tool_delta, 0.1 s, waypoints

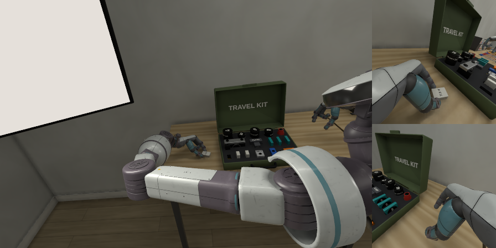R 670 675 987, -42 90 -11, -27 -1 96, 40, tips 22 16 153, 21 99 155, 9 54 93. L -6 781 973, 64 71 -30, -42 0 -91, 16, tips 21 -30 153, 23 -79 155, 8 -54 90. Base. Camera 1601, -7 51 86, 99 14 0

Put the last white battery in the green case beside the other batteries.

R500500500500500500499t500500500i500501500m500500499 L507500493500500500485t502480495i503518494m500501495 B500500500
